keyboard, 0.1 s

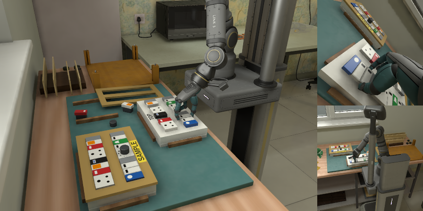R 87 453 794, -1 100 2, -94 0 -34, 24, tips 13 14 104, 13 63 105, 5 38 52. Base. Camera 1321, 0 46 89, 100 0 0

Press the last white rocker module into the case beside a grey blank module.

> r2 x15 thumb -2 -13 6 index -2 12 6
